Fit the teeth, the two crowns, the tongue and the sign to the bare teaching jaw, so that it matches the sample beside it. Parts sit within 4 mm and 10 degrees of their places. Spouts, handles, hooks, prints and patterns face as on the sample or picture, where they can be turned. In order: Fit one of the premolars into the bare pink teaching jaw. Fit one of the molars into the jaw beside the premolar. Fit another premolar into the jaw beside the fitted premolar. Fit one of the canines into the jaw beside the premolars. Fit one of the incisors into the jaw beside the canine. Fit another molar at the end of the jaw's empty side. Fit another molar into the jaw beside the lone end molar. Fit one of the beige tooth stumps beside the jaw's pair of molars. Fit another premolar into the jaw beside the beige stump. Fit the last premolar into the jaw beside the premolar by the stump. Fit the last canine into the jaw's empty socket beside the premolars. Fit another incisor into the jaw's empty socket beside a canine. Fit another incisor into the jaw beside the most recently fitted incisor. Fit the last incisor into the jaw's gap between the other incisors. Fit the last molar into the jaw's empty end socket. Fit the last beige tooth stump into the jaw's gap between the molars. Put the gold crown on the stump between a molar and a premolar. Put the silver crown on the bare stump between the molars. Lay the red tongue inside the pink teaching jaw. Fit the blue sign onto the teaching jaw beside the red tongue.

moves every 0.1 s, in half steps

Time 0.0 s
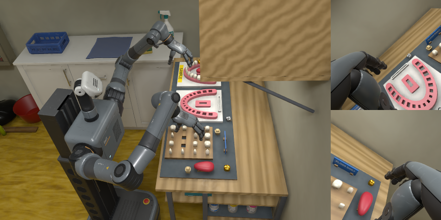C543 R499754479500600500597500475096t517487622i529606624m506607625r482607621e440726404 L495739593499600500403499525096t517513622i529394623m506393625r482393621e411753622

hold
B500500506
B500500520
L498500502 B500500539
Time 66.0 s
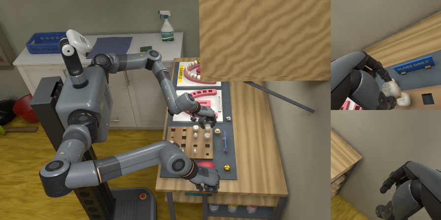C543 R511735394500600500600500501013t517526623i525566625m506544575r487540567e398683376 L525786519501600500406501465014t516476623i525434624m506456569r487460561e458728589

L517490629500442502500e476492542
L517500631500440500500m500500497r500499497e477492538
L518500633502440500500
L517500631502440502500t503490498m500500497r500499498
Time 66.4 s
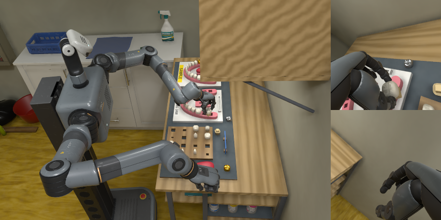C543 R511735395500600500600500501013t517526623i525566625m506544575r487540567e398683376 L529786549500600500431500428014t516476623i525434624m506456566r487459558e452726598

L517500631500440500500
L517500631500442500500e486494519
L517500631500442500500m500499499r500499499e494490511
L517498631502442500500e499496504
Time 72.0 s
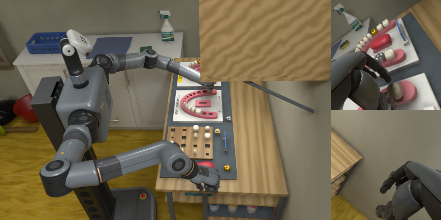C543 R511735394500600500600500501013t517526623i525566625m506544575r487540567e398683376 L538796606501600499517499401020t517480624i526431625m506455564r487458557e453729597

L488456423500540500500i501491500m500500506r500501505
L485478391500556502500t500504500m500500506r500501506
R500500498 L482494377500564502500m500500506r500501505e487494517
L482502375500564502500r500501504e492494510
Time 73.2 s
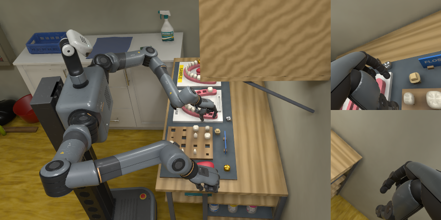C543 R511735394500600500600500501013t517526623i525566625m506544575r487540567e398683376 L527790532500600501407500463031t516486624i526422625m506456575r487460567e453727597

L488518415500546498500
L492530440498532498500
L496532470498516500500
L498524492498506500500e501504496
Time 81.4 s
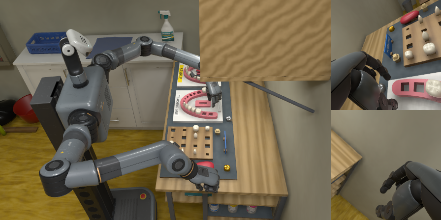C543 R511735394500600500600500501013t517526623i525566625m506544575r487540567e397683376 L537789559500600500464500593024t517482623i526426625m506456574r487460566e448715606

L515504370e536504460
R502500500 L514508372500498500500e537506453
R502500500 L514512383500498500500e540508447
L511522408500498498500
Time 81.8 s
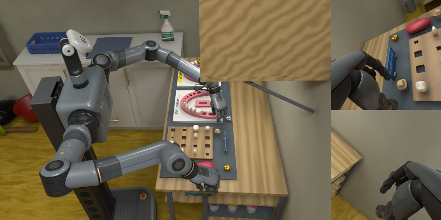C543 R511735394500600500600500501013t517526623i525566625m506544575r487540567e398683376 L539791534499600500462500593024t517482623i526426625m506456575r487460566e457716595

L507532437500498498500
L502532469
L500526492
L500514500
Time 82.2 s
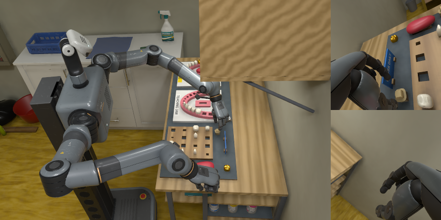C543 R511735394500600500600500501013t517526623i525566625m506544575r487540567e398683376 L540798526500600500461500592024t517482623i526426625m506456575r487460566e460720590

hold
hold
hold
L498516502t500495500i500504500
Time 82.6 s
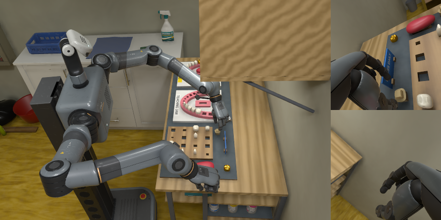C543 R511735394500600500600500501013t517526623i525566625m506544575r487540567e398683376 L540798526500600500461500592024t517482623i526426625m506456575r487460566e460720589

L498534502
L500538500i500504500
L500532500t500496500i500504500
L500520500i500504500
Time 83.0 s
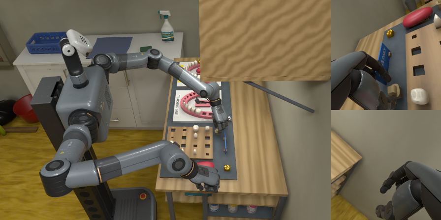C543 R511735395500600500600500501013t517526623i525566625m506544575r487540567e398683376 L540805526500600500461500592016t517476623i525431625m506456575r487460566e460725587

L500510500t500499500i500502500
Lt501493499i500506499m500500498r500500498
Lt500499500i500501500m500499500r500500501
Lt500494499i499506499m500500499r500500499
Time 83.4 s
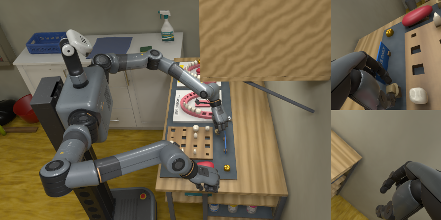C543 R511735394500600500600500501013t517526623i525566625m506544575r487540567e398683376 L540806526500600500461500592010t517472623i525435624m506456574r487460566e460725587

L500500500t499502501i500498501m500500501r500500501
Lt500500501i500500501
Lt500498501i500502501
Lt500495500i499505500
Lt500494500i499506500
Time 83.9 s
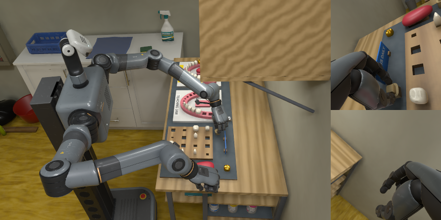C543 R511735394500600500600500501013t517526623i525566625m506544575r487540567e398683376 L540806526500600500461500592006t517469624i525439625m506456575r487460566e460725587

Lt500494500i500506500
Lt501496499i500504499
Lt501493498i499507497m500500498r500500498
Lt501489496i499511495m500500497r500500497
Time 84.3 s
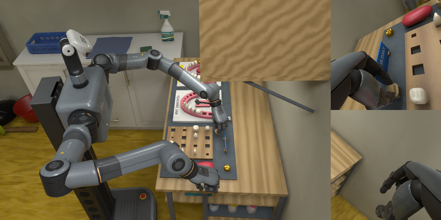C543 R511735394500600500600500501013t517526623i525566625m506544575r487540567e398683376 L540806526500600500461500592004t516468624i525440625m506456574r487460566e460725587

L500498500i499510496
L500488500t502488496i499511496m500500497r500500497
L498470500t503488497m500500497r500500497e502478510
L497444507m500500497e498464521
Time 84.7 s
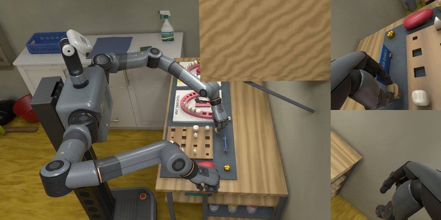C543 R511735394500600500600500501013t517526623i525566625m506544575r487540567e398683376 L540802526500600500461500592003t515467623i525440625m506456570r487460562e460723588

L496424519t503489497m500500497r500500497e491456533
L488424552500498500500e474456552
L479438584498496500500m500500497r500499497e461462566
L474464608498494502500e449474568
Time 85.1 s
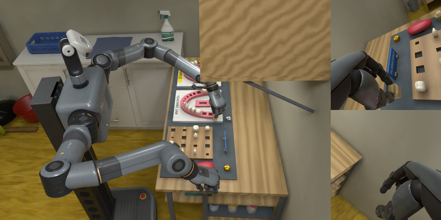C543 R511735394500600500600500501013t517526623i525566625m506544575r487540567e398683376 L538788536501600500460501592003t516467623i525440625m506456567r487459559e455714599

L474486618500494502500m500500497r500499498e447484560
L474500620500494502500e450488552
L474500620500492500500e452486545
L474500618500494500500t504489497m500499499r500499499
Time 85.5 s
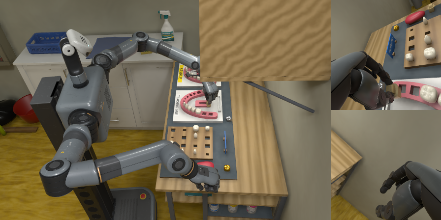C543 R512735394500600500600500501013t517526623i525566625m506544575r487540567e398683376 L531786566501600500454501589003t516467623i525440625m506456564r487458557e443711611

R498500498 L473500616500494502500
L474502618500494502500
L474500620500494500500
L473504614500494500500
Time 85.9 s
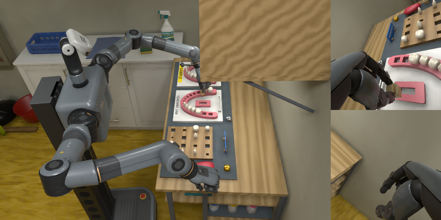C543 R511735394500600500600500501013t517526623i525566625m506544575r487540567e397682376 L525786592501600499450501587003t517468624i525440625m506455564r486457556e433710618

L475512603500494502500e478494513
R500500500 L484526577500496502500
L491536547500496500500
L496538521
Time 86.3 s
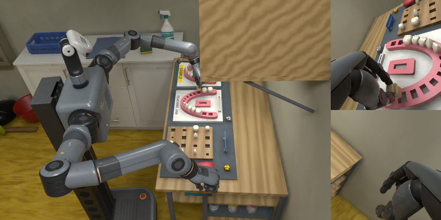C543 R511735395500600500600500501013t517526623i525566625m506544575r487540567e397683376 L522793607500600499447501585003t517468624i525440625m506455564r486457556e431711619

L499526506
R500500500 L500512500
hold
hold
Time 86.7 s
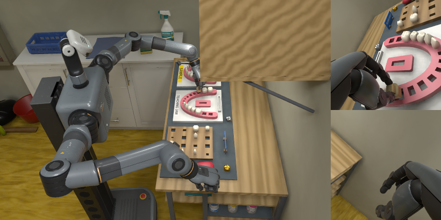C543 R511735394500600500600500501013t517526623i525566625m506544575r487540567e398683376 L522795607500600499447501585003t517468624i525440625m506455564r486457556e431713619

L500504500500498498500
L500508502499496496500
L498510500499496496500
L498512500
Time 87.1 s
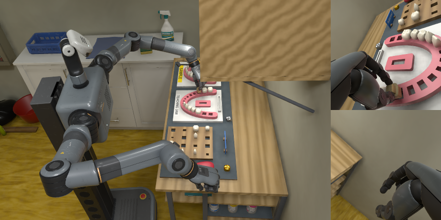C543 R511735395500600500600500501013t517526623i525566625m506544575r487540567e398683376 L522797607503600499446502584003t517468624i525440625m506455564r486457556e430714619

L500512500
L500510500
hold
hold
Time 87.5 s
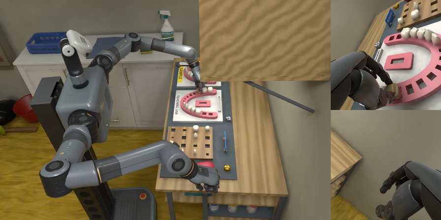C543 R511735394500600500600500501013t517526623i525566625m506544575r487540567e398683376 L522798607503600499445503584003t517468624i525440625m506455564r486457556e431715619

hold
L500512500t503487496i499513495
L500522500500498500500t503484495i499515494
L498528502i499516494
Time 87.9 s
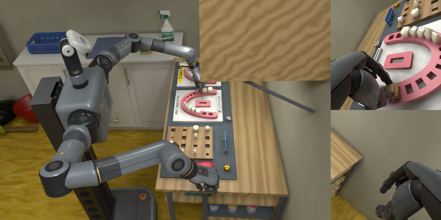C543 R511735394500600500600500501013t517526623i525566625m506544575r487540567e398683376 L522800607503600499445503583003t516467623i525441625m506455564r486457556e431715619

L498530502
L498530502
L498526502500498500500
L498520502
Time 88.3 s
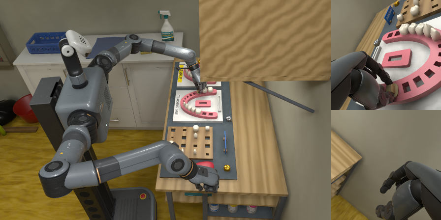C543 R511735394500600500600500501013t517526623i525566625m506544575r487540567e398683376 L522802607504600499444503583003t516467623i525441625m506455564r486457556e431717618

hold
L500510502
L500502502
R502500502 L500500502
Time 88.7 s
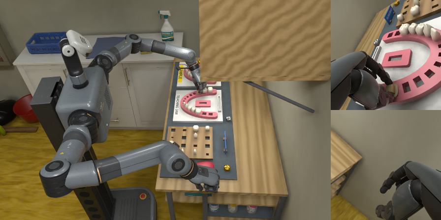C543 R511735394500600500600500501013t517526623i525566625m506544575r487540567e398683376 L522802607503600499444503583003t516467623i525441625m506455564r486457556e431717618

R500500502
hold
R500500500
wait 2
Lt502492498i499508497
L500498500t501500500i500501500
Lt500501500i500499500
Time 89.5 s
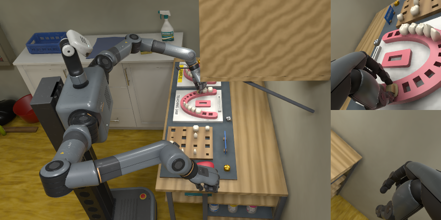C543 R511735394500600500600500501013t517526623i525566625m506544575r487540567e397683376 L522802607503600499444503583003t516467623i525440625m506455564r486457556e431717619

L500494500t500502500i500499500
L500482500t500502500i500498500
L499468496500498500500t500502500i500498500
L500454471500488502500t501508500i501492500m500501504r500501504e482456512
